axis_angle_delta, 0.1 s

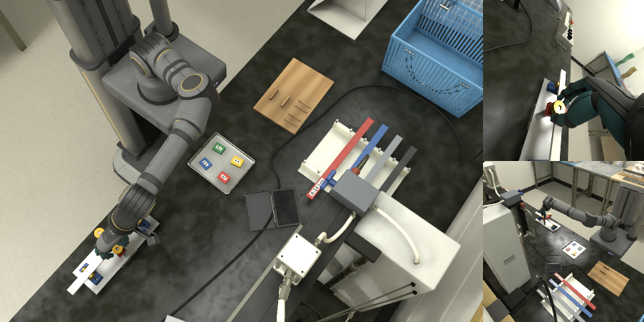R 343 -461 59, 1 1 -100, -39 -92 -2, 25, tips 12 20 105, 20 59 105, 5 56 105. Base. Camera 726 -457 1222, -22 29 -93, 79 61 0

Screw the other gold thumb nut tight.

position: -0.1 0.0 -0.1; rotation: -0.02 0.01 1.00 36.0; gripper: 2.5; thumb: 0.0 0.0 0.0; index: 0.0 0.1 0.0; middle: 0.0 0.0 0.0
base: 0.0 0.0 0.0
